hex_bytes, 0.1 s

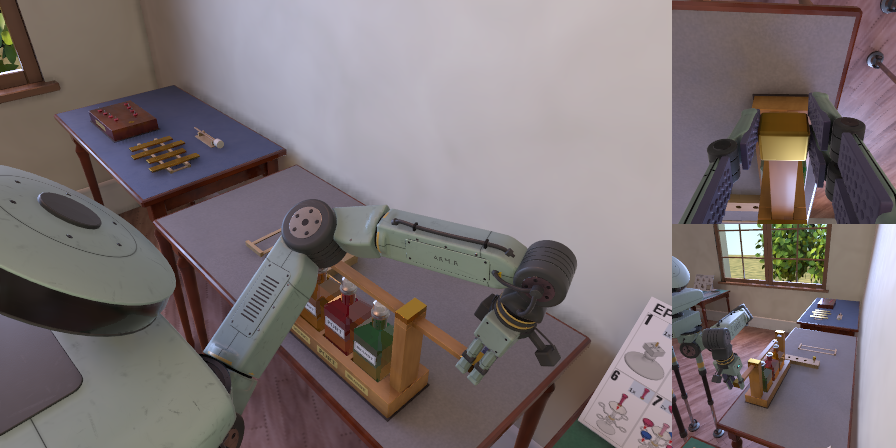R 237 680 564, -17 97 19, -74 1 -67, 35. Base. Camera 1692, 0 57 82, 100 1 0

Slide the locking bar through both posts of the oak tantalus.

79A7FE819800800800CF9800800800
